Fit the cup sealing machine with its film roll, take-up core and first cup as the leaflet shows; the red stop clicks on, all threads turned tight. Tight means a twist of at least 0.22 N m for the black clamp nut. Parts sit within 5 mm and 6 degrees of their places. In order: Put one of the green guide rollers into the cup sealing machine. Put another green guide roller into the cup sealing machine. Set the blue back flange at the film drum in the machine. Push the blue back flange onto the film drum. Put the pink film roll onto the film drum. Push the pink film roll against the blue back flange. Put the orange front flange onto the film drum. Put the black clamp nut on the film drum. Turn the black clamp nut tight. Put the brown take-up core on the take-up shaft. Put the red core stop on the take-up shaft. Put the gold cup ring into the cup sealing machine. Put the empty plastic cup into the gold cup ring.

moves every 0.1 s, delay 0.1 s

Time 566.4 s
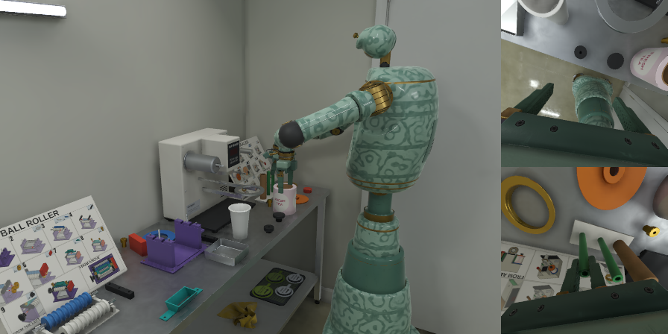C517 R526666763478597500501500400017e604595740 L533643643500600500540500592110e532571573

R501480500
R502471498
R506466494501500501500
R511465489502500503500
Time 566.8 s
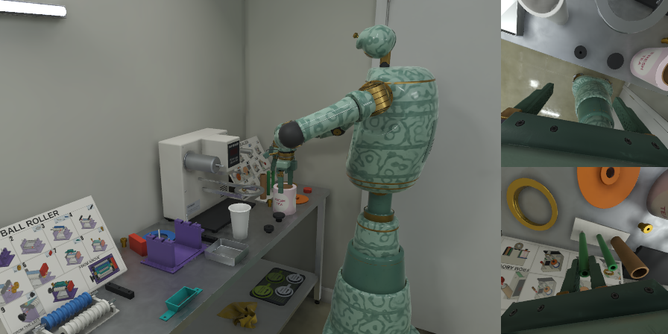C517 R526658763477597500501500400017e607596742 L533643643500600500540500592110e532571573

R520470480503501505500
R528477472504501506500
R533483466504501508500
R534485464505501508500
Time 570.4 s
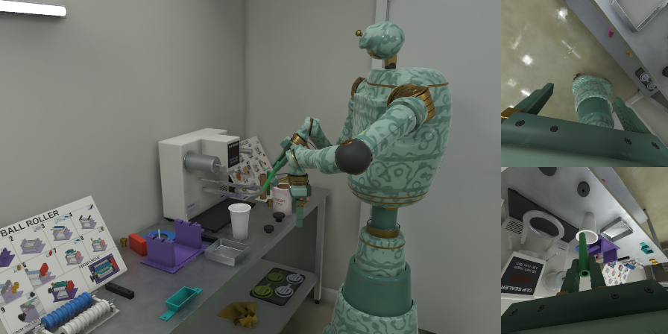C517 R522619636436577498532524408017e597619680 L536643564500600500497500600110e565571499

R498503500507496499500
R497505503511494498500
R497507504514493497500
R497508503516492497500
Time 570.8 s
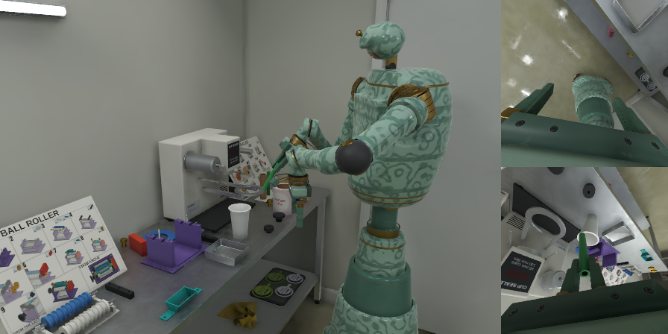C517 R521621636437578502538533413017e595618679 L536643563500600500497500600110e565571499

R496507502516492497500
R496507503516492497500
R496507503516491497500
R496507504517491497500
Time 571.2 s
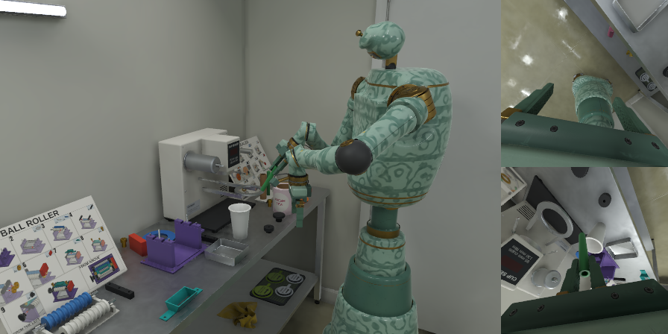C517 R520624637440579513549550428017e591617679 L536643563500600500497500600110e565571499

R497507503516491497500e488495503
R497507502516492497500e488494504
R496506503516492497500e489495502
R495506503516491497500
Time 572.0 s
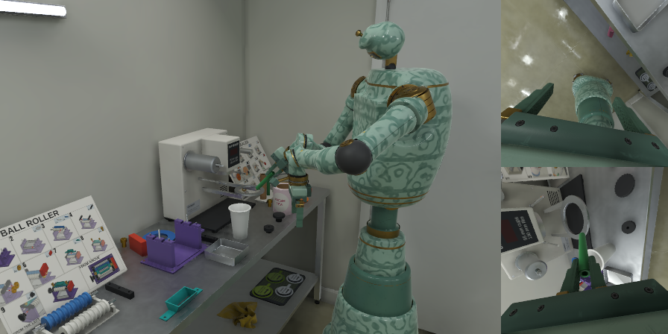C517 R516630639440572534568569474017e582613680 L536643563500600500497500600110e565571499

R496506502517492497500
R495505502516492498500
R495506502516491498500
R496506502516491497500
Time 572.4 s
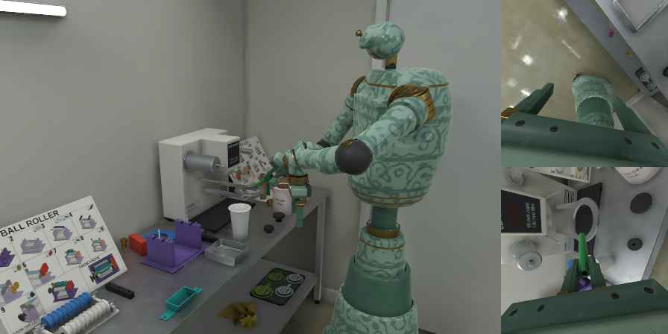C517 R514633641437565544572570500017e578611680 L536643563500600500497500600110e565571499

R496506502516491497500
R495505502516491497500e489492502
R495506502516492497500e488491501
R495506502516492497500
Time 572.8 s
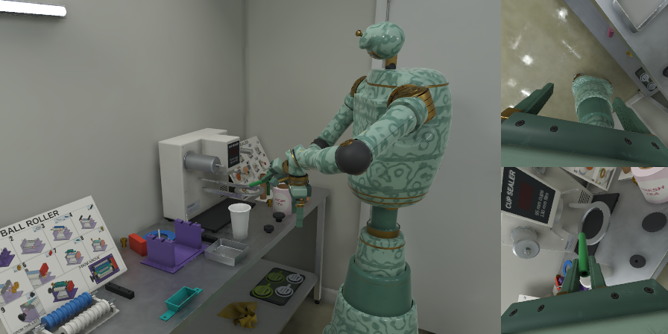C517 R511636641433556550573564526017e574608681 L536643563500600500497500600110e565571499

R495505501516491497500
R495505501516491497500
R495505502516491497500
R495506501516491497500
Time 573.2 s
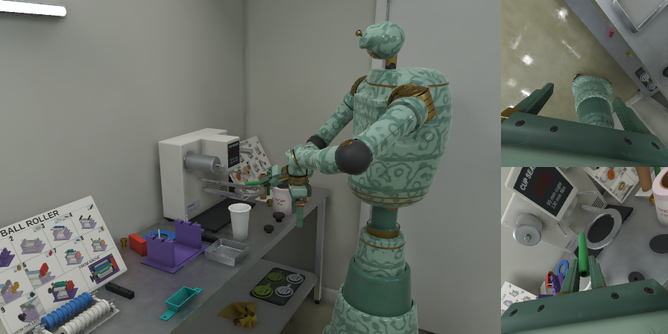C517 R509638642429546553570551549017e570605681 L536643563500600500497500600110e565571499

R495506501516492497500
R495505500516492497500
R496506501516491497500
R495506501516491497500
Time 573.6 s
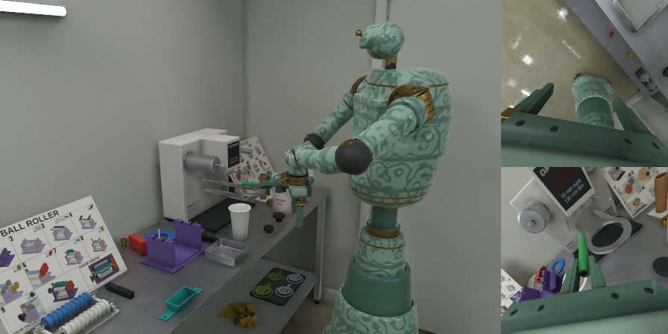C517 R507641643424536554565534568017e567602680 L536643563500600500497500600110e565571499

R495506501516491497500
R494505500516492497500e490491496
R492505502515492497500
R488504504512493497500
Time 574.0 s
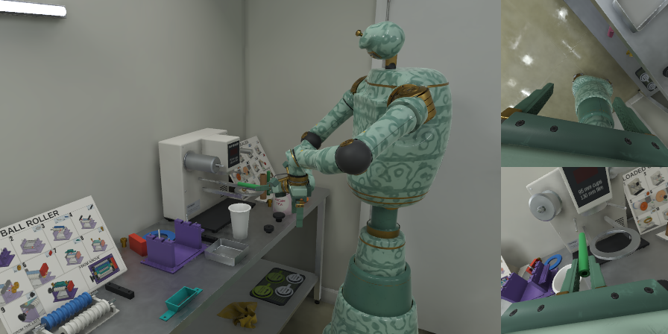C517 R504644643418527551556514582017e564599679 L536643563500600500497500600110e565571499

R485503507508495498500
R484501509505498499500
R486500508
R490499505
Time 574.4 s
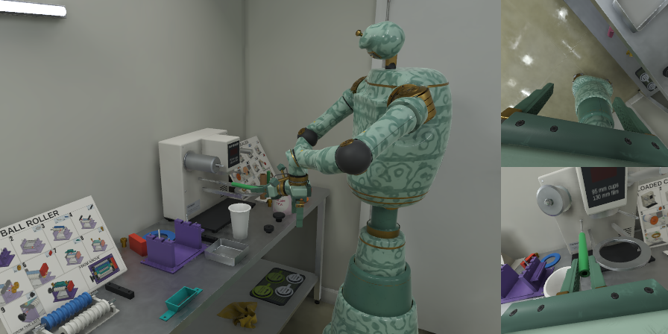C517 R498645646415522549550500587017e560595679 L536643563500600500497500600110e565571499

R496500502500499500500
hold
hold
R500499500
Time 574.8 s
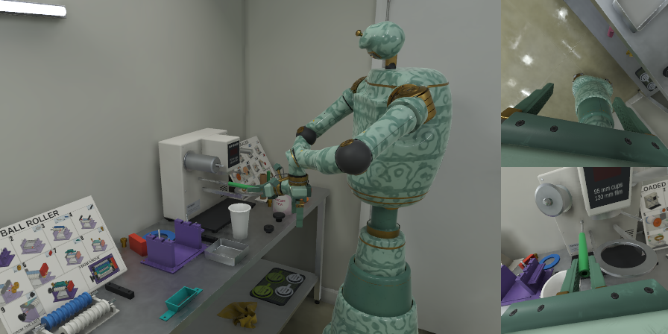C517 R496646647415522548549500587017e559594679 L536643563500600500497500600110e565571499

hold
R500499501
R500500501
R499500502
R498500503500500499500
R498500504
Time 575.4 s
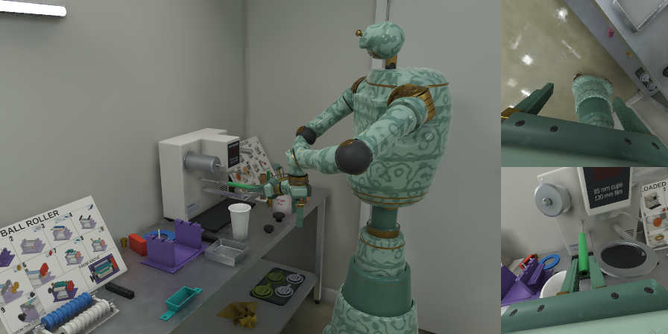C517 R495646647415522548549500587017e559594679 L536643563500600500497500600110e565571499

R498501504499500499500
R497501504
R497500504
R497500503500500499500
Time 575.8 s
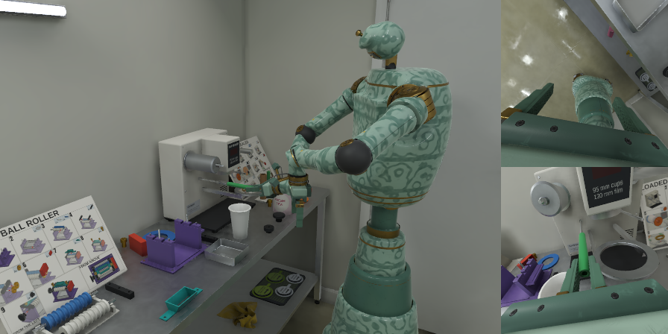C517 R494646649415523548549500587017e558593680 L536643563500600500497500600110e565571499

R496500503
R496500503
R500499500
hold
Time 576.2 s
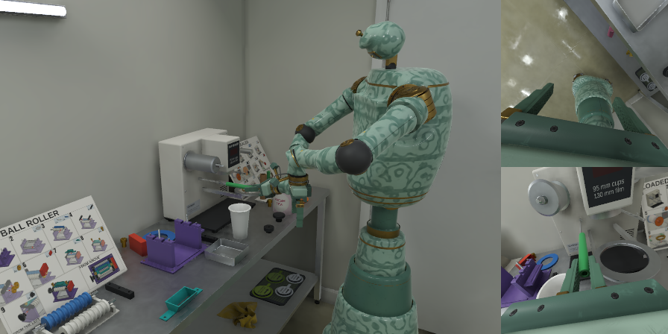C517 R493646650416524548549500587017e557592681 L536643563500600500497500600110e565571499

R501500500
hold
hold
hold
hold
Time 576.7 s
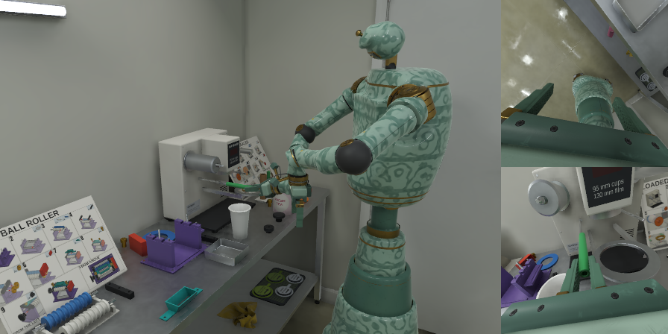C517 R493646650416524548549500587017e558592681 L536643563500600500497500600110e565571499

R502499499
R504499498
R506500497
R506500497
R506500497
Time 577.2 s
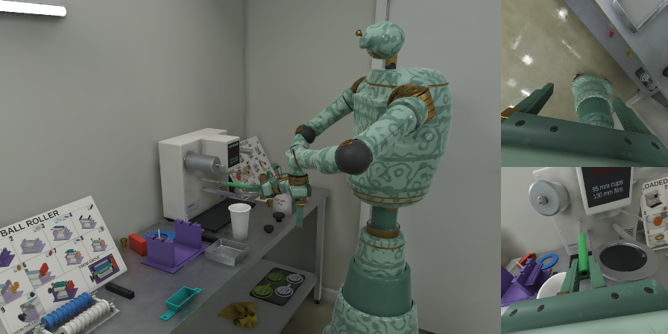C517 R495646649416524548549500587017e558593681 L536643563500600500497500600110e565571499

R505499498
R503499498
hold
hold
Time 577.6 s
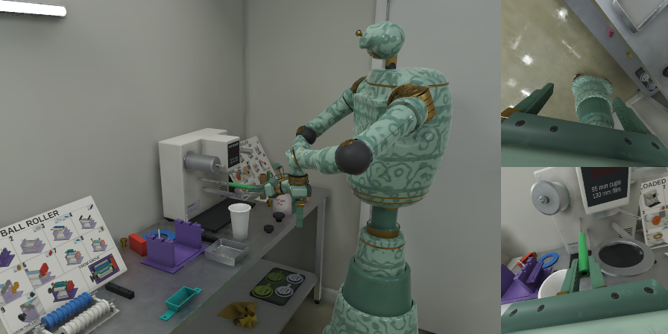C517 R496646648416524548549500587017e559594681 L536643563500600500497500600110e565571499

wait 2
R500500501
R498500501
R497499501
R496499501
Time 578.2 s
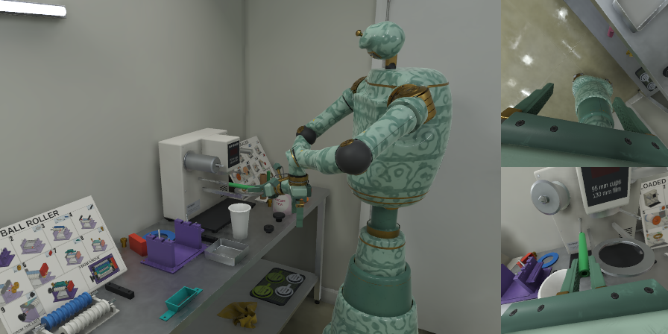C517 R496646648416524548549500587017e559594681 L536643563500600500497500600110e565571499

R496499502
R495499502500499501500
R495500503
R496500503
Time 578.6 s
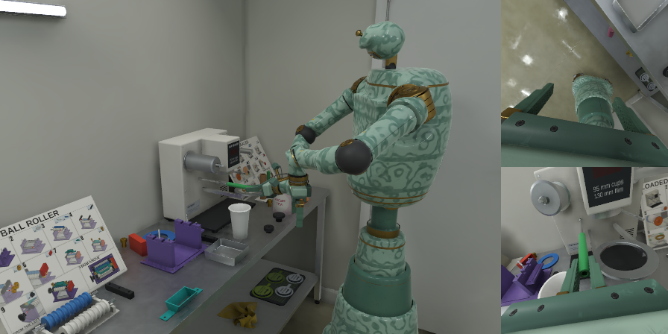C517 R494646649415524548549500587017e558593680 L536643563500600500497500600110e565571499

R496500503
R496499503
R496499502
R497499501
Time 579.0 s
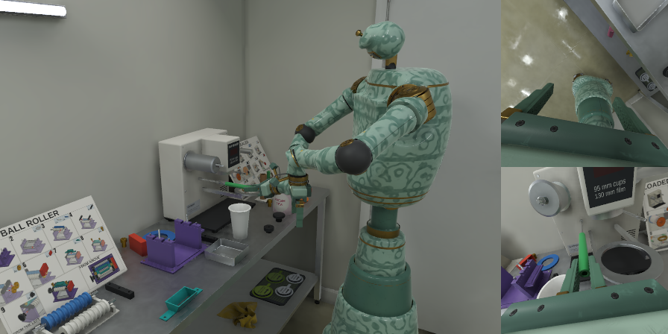C517 R492646650415523547549500587017e557592681 L536643563500600500497500600110e565571499

R498500501
hold
hold
hold
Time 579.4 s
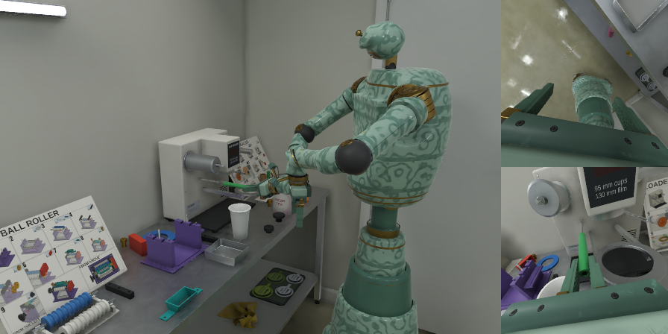C517 R491646651415523547549500587017e557592681 L536643563500600500497500600110e565571499

R497499502
R492499505
R484499509
R478499513
R471499517
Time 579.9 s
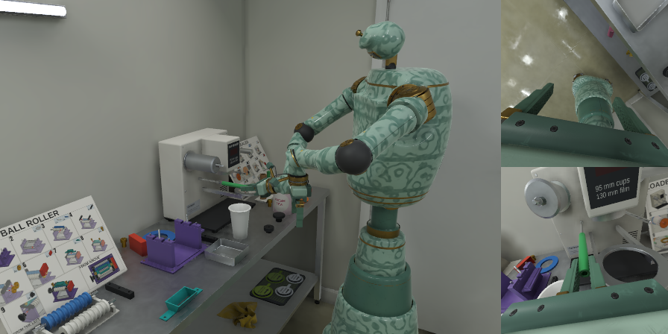C517 R487646653415523547549500587017e556590680 L536643563500600500497500600110e565571499

R468499519
R467499519e491488493
R468499518
R472499516
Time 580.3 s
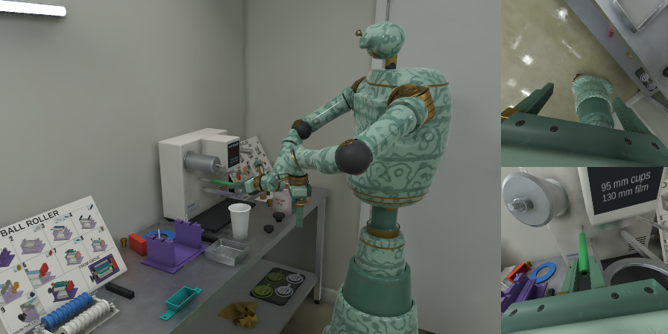C517 R474646660415523548549500587017e553586678 L536643563500600500497500600110e565571499

R478500514
R484499509
R490499506
R495500503
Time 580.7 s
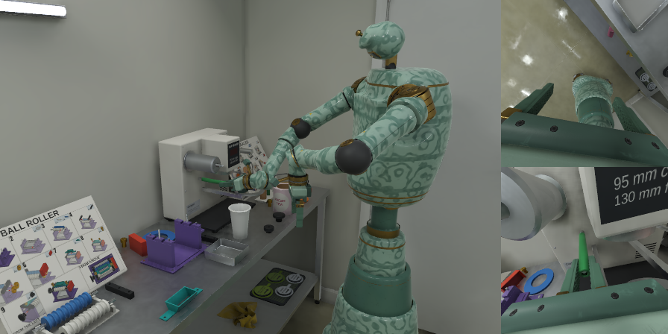C517 R463646666415523548549500587017e551584674 L536643563500600500497500600110e565571499

R498500502
hold
hold
hold
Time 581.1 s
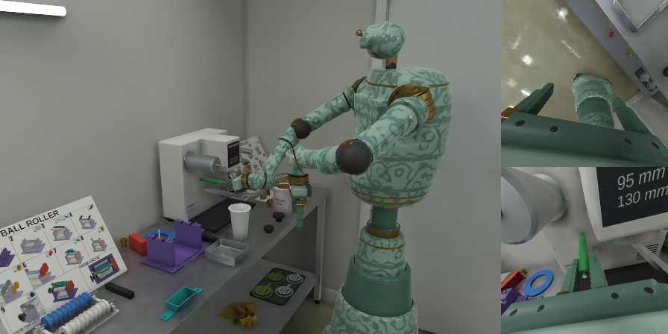C517 R462646667415523548549500587017e551585674 L536643563500600500497500600110e565571499

R499500501500500500516 L496500498
L491500495
R502500499 L483500489
R508500496 L475500484
R518499490 L469500480
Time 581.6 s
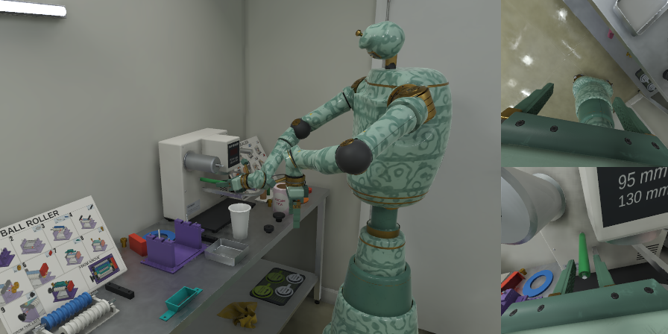C517 R462646667415523548549500587033e551585674 L532644561500600500497500600110e565570499

R527499485 L465500479
R534498484499501499500e503501515 L467500480
R538495486497503499500e504502517 L471500482
R537488493493506499500e506501522 L480500487
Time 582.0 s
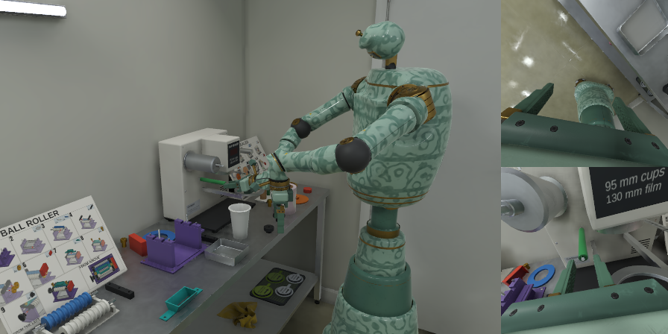C517 R472646662416525548549500587033e552585679 L519644552500600500497500600110e564569500

R536484501490508498500e508501527 L488499492
R533479508488510497500 L495499497
R532477511486511497500 L499500499
R530476513486511497500
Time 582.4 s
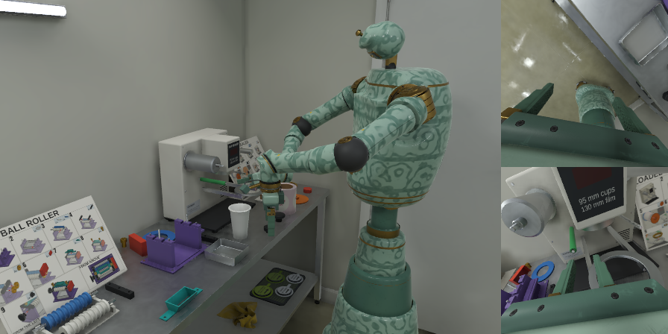C517 R488640661422534552558510581033e555585690 L512644548500600500497500600110e563569501

R530477514486512497500
R529479516486512496500
R527482519486511496503e516500525
R524488525485511496500e516496527
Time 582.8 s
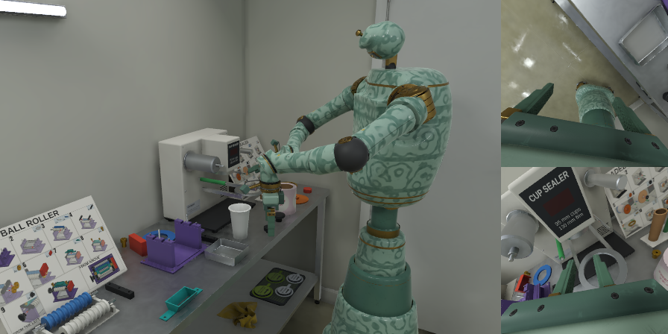C517 R500630666432550554570522568033e562586702 L512644548500600500497500600110e563569501

R521494530485512497500e517493529
R519499534485512496500 L500499500
R517501536486512496500
R516502538486512496500
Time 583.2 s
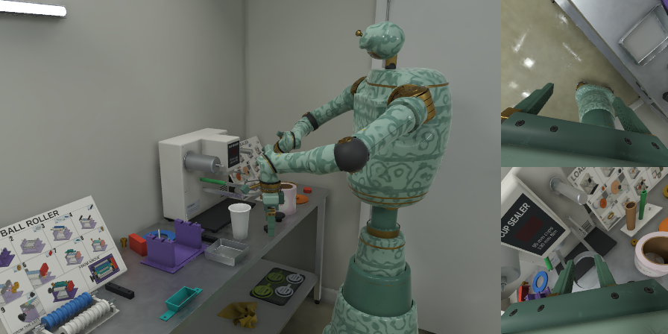C517 R509627678444565552581530550036e569583715 L512644548500600500497500600110e563569501

R516502537485511496503
R516502537485510496500
R516502537485510496503
R515502536486511496500
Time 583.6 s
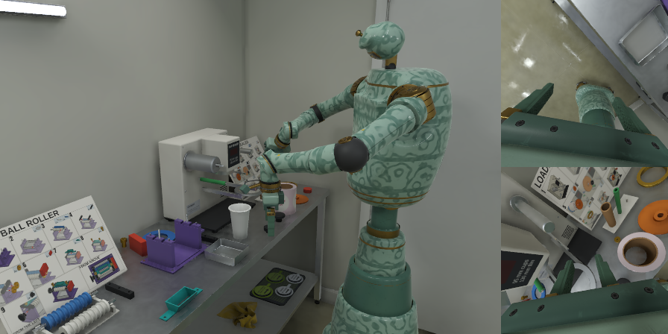C517 R516628694456578545590534529039e580575729 L512644548500600500497500600110e563569501

R515501536486511496500
R516501536485511495500
R516501536485510495500
R514501536485510496500
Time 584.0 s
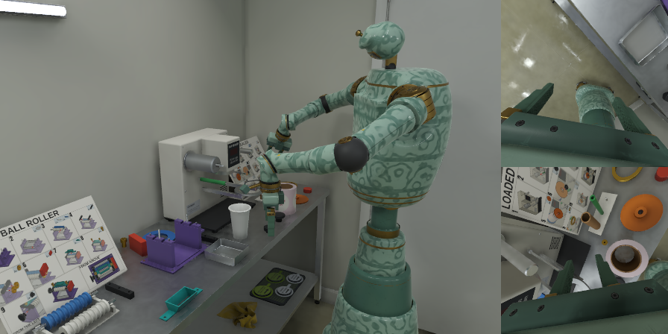C517 R522629709468589533595531506040e592564739 L512644548500600500497500600110e563569501

R512502535485511496500
R507506534485511496500
R501508533486510496500
R495511533486511497500
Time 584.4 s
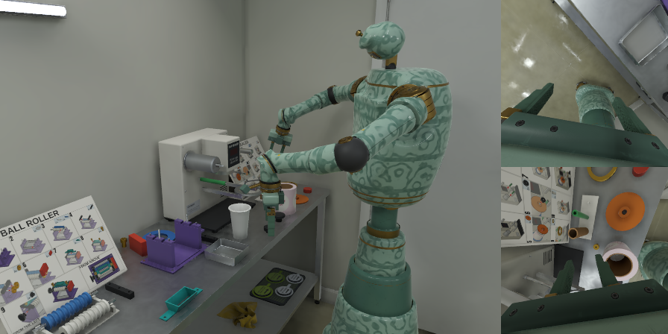C517 R527631724478596517596525485040e601555744 L512644548500600500497500600110e563569501

R492513533485511497500
R490515533485511496500
R489515532486510496500
R490515530487510496500
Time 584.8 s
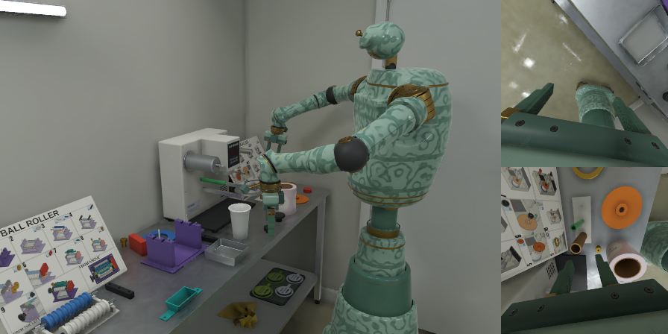C517 R524636738485599499593514465040e600557743 L512644548500600500497500600110e563569501

R491517527488509497500
R493520521491507498500
R495523514494505499500
R498525507498503499500
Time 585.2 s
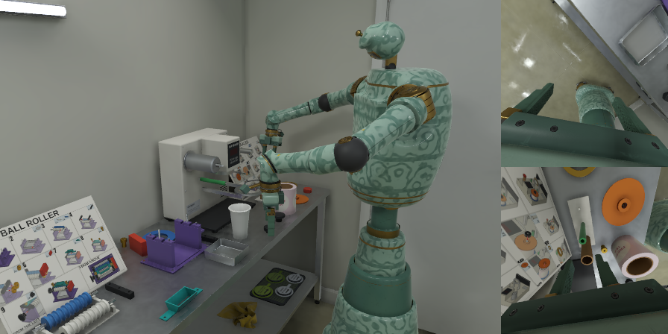C517 R519643749488598482588502452040e591565739 L512644548500600500497500600110e563569501

R500523502
R501517500
R501510500
R501505500
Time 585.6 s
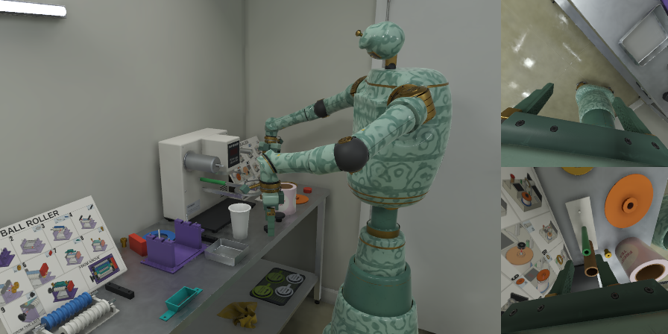C517 R519653751489597480587500450040e586571734 L512644548500600500497500600110e563569501

hold
R500500500
hold
hold
